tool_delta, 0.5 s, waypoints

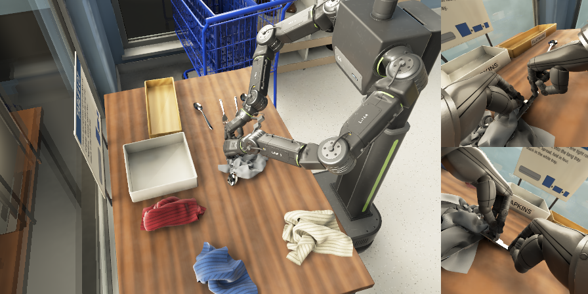R 14 1091 1015, -5 94 -33, -96 -14 -25, 0, tips 18 37 67, 15 40 104, 5 36 62, -9 34 55, -19 32 51. L 15 1073 965, 6 91 42, 98 1 -18, 0, tips 14 -37 103, 22 -40 105, 4 -39 106, -11 -38 102, -23 -39 91. Base. Camera 1906, -2 74 68, 100 3 0

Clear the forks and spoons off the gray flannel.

R497499510500498500500t500500500i499503501m500500500r500500500l500501501 L500500500500500501500t501482491i494510496m500506496r500499500l500500500 B500500500
